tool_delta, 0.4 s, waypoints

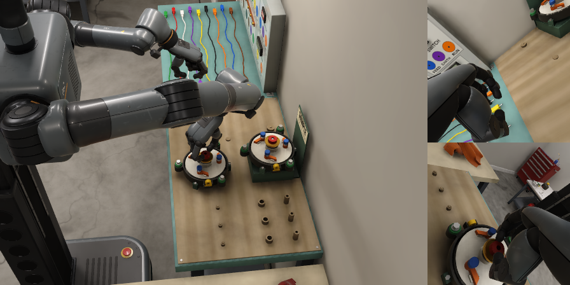R -18 1076 938, 0 100 0, -76 0 -65, 9, tips 17 28 107, 25 63 109, 6 44 68, -13 40 60. L -66 1032 1222, 0 100 0, -99 0 -11, 9, tips 17 -28 108, 25 -64 109, 6 -44 75, -13 -40 66. Base. Camera 1148, 1 74 67, 100 -1 0

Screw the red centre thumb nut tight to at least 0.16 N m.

R500497500500500603491t502511496i499488494m500500497r500500499 L501501500500500500499t499500500i500500500m500500500r500500500 B500500500
